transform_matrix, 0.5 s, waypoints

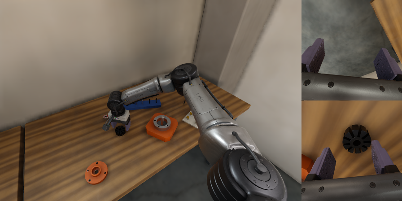R 468 -526 916, 0 0 -100, 100 1 0, 69. L 518 82 1158, 0 0 -100, 0 -100 0, 94. Base. Head -75 40. Camera 183 -82 1518, 20 -74 -65, -97 -26 0
right matrix: -0.008 1.000 -0.005 0.468 1.000 0.008 0.004 -0.526 0.004 -0.005 -1.000 0.916; gripper: 0.069
left matrix: 1.000 0.000 0.000 0.518 0.000 -1.000 0.001 0.082 0.000 -0.001 -1.000 1.158; gripper: 0.094
base: 0.000 0.000 0.000
head: -1.308 0.702

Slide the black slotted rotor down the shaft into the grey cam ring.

right matrix: 0.026 1.000 -0.004 0.479 1.000 -0.026 0.001 -0.522 0.001 -0.004 -1.000 0.913
left matrix: 1.000 0.000 0.000 0.517 0.000 -1.000 0.000 0.082 0.000 0.000 -1.000 1.158
